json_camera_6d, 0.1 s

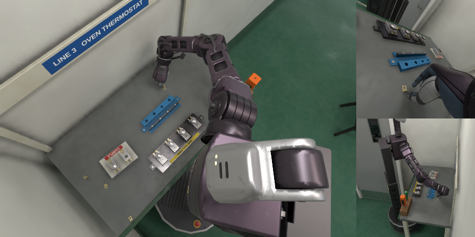R -72 -170 1075, -7 32 95, -25 91 -32, 6, tips 13 26 105, 13 52 105, 5 37 62, -8 34 55, -18 33 50. Base. Camera 1824, 6 -32 -95
{"arm": {"position": [-0.072, -0.170, 1.075], "rotation": [0.967, 0.255, -0.018, -0.247, 0.914, -0.322], "gripper": 0.006, "thumb": [0.013, 0.026, 0.105], "index": [0.013, 0.052, 0.105], "middle": [0.005, 0.037, 0.062], "ring": [-0.008, 0.034, 0.055], "little": [-0.018, 0.033, 0.050]}, "base": [0.000, 0.000, 0.000]}

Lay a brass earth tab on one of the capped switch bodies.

{"arm": {"position": [-0.071, -0.166, 1.080], "rotation": [0.969, 0.244, -0.024, -0.238, 0.915, -0.325], "gripper": 0.006, "thumb": [0.013, 0.026, 0.105], "index": [0.013, 0.053, 0.105], "middle": [0.005, 0.037, 0.062], "ring": [-0.008, 0.034, 0.055], "little": [-0.017, 0.033, 0.050]}, "base": [0.000, 0.000, 0.000]}
